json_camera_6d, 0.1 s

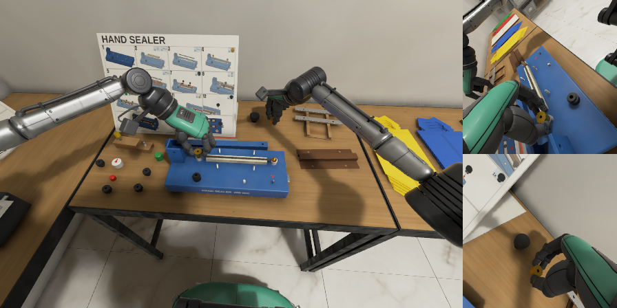R 142 -121 666, 1 62 79, -20 -77 61, 14, tips 14 32 124, 24 60 125, 7 62 125, -10 42 56, -22 42 51. L -91 -6 535, 0 61 79, -99 -9 7, 14, tips 16 -31 124, 23 -60 125, 6 -61 125, -10 -40 62, -21 -40 56. Base. Head 4 43. Camera 495, -1 -62 -79
{"right": {"position": [0.142, -0.121, 0.666], "rotation": [-0.980, 0.162, -0.114, -0.198, -0.770, 0.606], "gripper": 0.014, "thumb": [0.014, 0.032, 0.124], "index": [0.024, 0.060, 0.125], "middle": [0.007, 0.062, 0.125], "ring": [-0.010, 0.042, 0.056], "little": [-0.022, 0.042, 0.051]}, "left": {"position": [-0.091, -0.006, 0.535], "rotation": [-0.115, 0.788, -0.605, -0.993, -0.090, 0.071], "gripper": 0.014, "thumb": [0.016, -0.031, 0.124], "index": [0.023, -0.060, 0.125], "middle": [0.006, -0.061, 0.125], "ring": [-0.010, -0.040, 0.062], "little": [-0.021, -0.040, 0.056]}, "base": [0.000, 0.000, 0.000], "head": [0.077, 0.746]}

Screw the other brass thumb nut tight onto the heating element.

{"right": {"position": [0.142, -0.121, 0.666], "rotation": [-0.980, 0.162, -0.115, -0.198, -0.770, 0.606], "gripper": 0.000, "thumb": [0.015, 0.047, 0.120], "index": [0.022, 0.053, 0.123], "middle": [0.006, 0.054, 0.121], "ring": [-0.010, 0.042, 0.057], "little": [-0.022, 0.042, 0.051]}, "left": {"position": [-0.090, -0.007, 0.535], "rotation": [-0.595, 0.637, -0.490, -0.804, -0.468, 0.367], "gripper": 0.000, "thumb": [0.016, -0.042, 0.121], "index": [0.022, -0.055, 0.123], "middle": [0.006, -0.056, 0.123], "ring": [-0.010, -0.040, 0.059], "little": [-0.021, -0.040, 0.054]}, "base": [0.000, 0.000, 0.000], "head": [0.077, 0.745]}
